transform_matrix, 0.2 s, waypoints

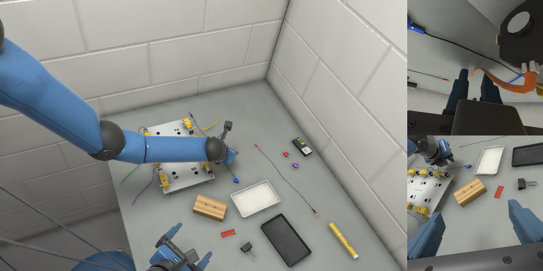R 375 -49 163, 67 50 -55, 47 -86 -20, 94. L 640 253 31, 53 34 -78, -54 84 0, 22. Base. Camera 238 -298 983, 29 54 -79, 92 -38 8
right matrix: 0.571 0.469 0.674 0.375 0.121 -0.859 0.497 -0.049 0.812 -0.202 -0.547 0.163; gripper: 0.094
left matrix: -0.655 -0.542 0.527 0.640 -0.425 0.840 0.337 0.253 -0.625 -0.003 -0.780 0.031; gripper: 0.022
base: 0.000 0.000 0.000

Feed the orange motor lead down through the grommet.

left matrix: -0.653 -0.541 0.530 0.640 -0.423 0.841 0.338 0.253 -0.628 -0.003 -0.778 0.026
